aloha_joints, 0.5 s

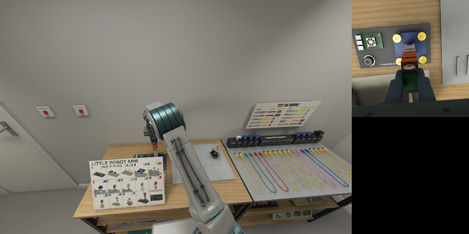R joints -30 42 -13 84 10 55 20, 605 217 245, 1 0 -100, -9 -100 0, 19. Torso joints 588. Base. Camera 9 138 857, 82 -10 -57, -12 -99 0
[-0.524, 0.730, -0.220, 1.467, 0.170, 0.954, 0.348, 0.17, 0.588, 0.000, 0.000, 0.000]

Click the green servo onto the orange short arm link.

[-0.527, 0.718, -0.222, 1.471, 0.164, 0.961, 0.352, 0.00, 0.588, 0.000, 0.000, 0.000]
